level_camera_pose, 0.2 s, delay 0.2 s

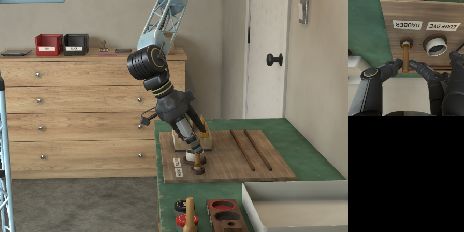R 64 470 1496, 50 86 7, -6 -4 100, 10, tips 0 -19 175, 30 107 170, 0 15 177, -30 107 170. Camera 569, 0 25 97, 100 0 0
R516617624550586507494496600010t500500500i500500500m500500500r500500500

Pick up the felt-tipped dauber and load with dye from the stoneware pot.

R516609625550586507494496600000t500521490i500491505m500467482r500491505
